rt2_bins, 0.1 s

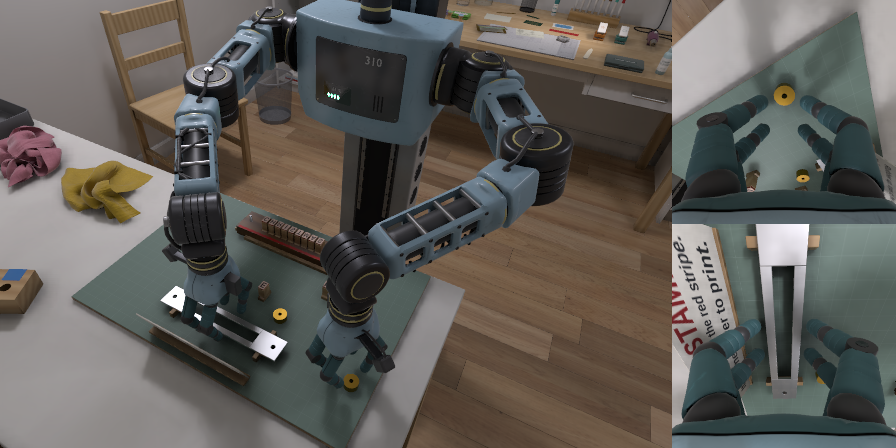R 592 -13 38, 0 0 -100, -100 1 0, 46, tips 19 -32 131, 19 31 131, -19 31 131, -19 -31 131. L 573 215 44, 0 0 -100, 86 -51 0, 32, tips 19 24 131, 19 -24 131, -19 -25 131, -19 25 131. Base. Camera 915 352 659, -67 -32 -66, -46 89 4

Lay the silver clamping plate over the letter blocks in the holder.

0 128 128 127 128 128 128 171 128 128 128 128 128 128 128 128 128 128 128 128 128 128 128 128 128 128 182 128 128 128 128 128 128 128 128 128 128 128 128 128 128 128
